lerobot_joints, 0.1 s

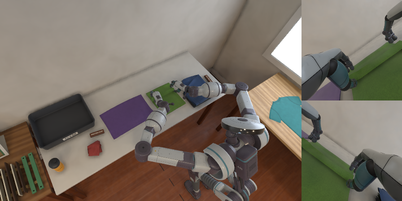R joints 112 45 -84 112 20 -62 74, 859 -89 39, 43 5 -90, 89 13 44, 35, tips 21 30 153, 30 86 155, 6 85 154. L joints 123 51 -97 113 22 -55 80, 861 145 42, 44 -5 -90, -89 12 -44, 35, tips 21 -30 153, 30 -85 155, 6 -86 154. Torso joints 272. Base. Camera 116 837 1546, 41 -36 -84, -56 -83 8
{"right_j1.pos": 112.4, "right_j2.pos": 45.3, "right_j3.pos": -83.9, "right_j4.pos": 112.1, "right_j5.pos": 20.4, "right_j6.pos": -62.3, "right_j7.pos": 74.0, "right_grip.pos": 30, "right_thumb_x.pos": 21.4, "right_thumb_y.pos": 30.1, "right_thumb_z.pos": 153.3, "right_index_x.pos": 30.1, "right_index_y.pos": 85.7, "right_index_z.pos": 154.5, "right_middle_x.pos": 6.1, "right_middle_y.pos": 85.5, "right_middle_z.pos": 154.2, "left_j1.pos": 122.9, "left_j2.pos": 51.0, "left_j3.pos": -96.5, "left_j4.pos": 112.6, "left_j5.pos": 21.9, "left_j6.pos": -54.9, "left_j7.pos": 79.7, "left_grip.pos": 29, "left_thumb_x.pos": 21.4, "left_thumb_y.pos": -29.9, "left_thumb_z.pos": 153.4, "left_index_x.pos": 29.7, "left_index_y.pos": -85.4, "left_index_z.pos": 154.8, "left_middle_x.pos": 5.6, "left_middle_y.pos": -85.5, "left_middle_z.pos": 154.5, "t1.pos": 272.3, "forward.pos": 0.0, "left.pos": 0.0, "turn_left.pos": 0.0}

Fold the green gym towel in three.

{"right_j1.pos": 114.2, "right_j2.pos": 44.8, "right_j3.pos": -83.9, "right_j4.pos": 111.0, "right_j5.pos": 27.4, "right_j6.pos": -63.6, "right_j7.pos": 70.9, "right_grip.pos": 29, "right_thumb_x.pos": 21.5, "right_thumb_y.pos": 29.6, "right_thumb_z.pos": 152.8, "right_index_x.pos": 30.1, "right_index_y.pos": 84.7, "right_index_z.pos": 154.6, "right_middle_x.pos": 6.1, "right_middle_y.pos": 85.8, "right_middle_z.pos": 154.2, "left_j1.pos": 126.3, "left_j2.pos": 50.3, "left_j3.pos": -98.3, "left_j4.pos": 111.3, "left_j5.pos": 30.7, "left_j6.pos": -55.5, "left_j7.pos": 75.6, "left_grip.pos": 29, "left_thumb_x.pos": 21.3, "left_thumb_y.pos": -31.0, "left_thumb_z.pos": 153.2, "left_index_x.pos": 29.7, "left_index_y.pos": -85.3, "left_index_z.pos": 154.8, "left_middle_x.pos": 5.6, "left_middle_y.pos": -86.1, "left_middle_z.pos": 154.8, "t1.pos": 272.7, "forward.pos": 0.0, "left.pos": 0.1, "turn_left.pos": 0.0}
